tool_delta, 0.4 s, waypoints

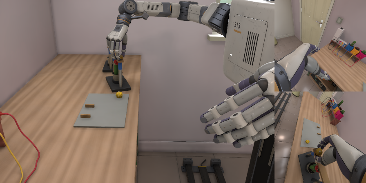R -79 344 1139, 1 100 1, -47 1 -88, 35, tips 15 22 125, 24 71 125, 6 71 125, -10 40 66, -21 39 60. L 134 188 361, -66 62 43, 54 -1 84, 96, tips 15 12 123, 21 -106 124, 4 -106 125, -13 -107 122, -28 -104 102. Base. Camera 513, 0 42 91, 100 0 0

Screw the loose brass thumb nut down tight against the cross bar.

R500501500499499426500t500500500i500500500m500500500r500500500l499500499 L500500500 B500500500
